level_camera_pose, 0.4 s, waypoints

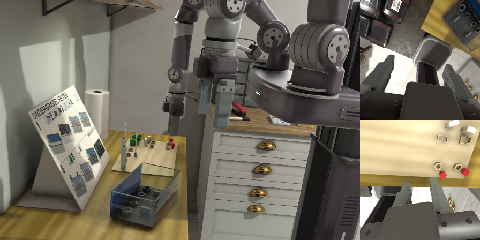R 11 418 1295, 0 100 -1, -20 0 98, 38. L 84 186 710, 1 100 1, -27 0 96, 94. Base. Camera 519, 3 28 96, 100 -9 0
R503605574500600499480500598038 L521546428501600501473500596094 B500500500

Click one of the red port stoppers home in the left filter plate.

R505614589500600500526500596038
